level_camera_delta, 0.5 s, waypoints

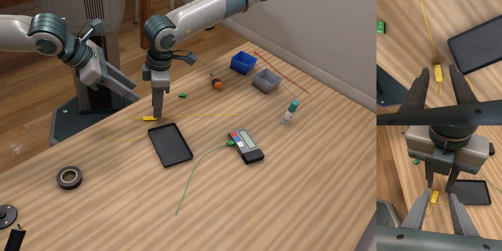R -96 547 613, 65 73 21, 30 0 -95, 41. L -25 630 636, -1 100 0, 17 0 -99, 41. Camera 686, 9 74 67, 99 -12 0

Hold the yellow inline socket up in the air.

R500500500499499500500 L498518503
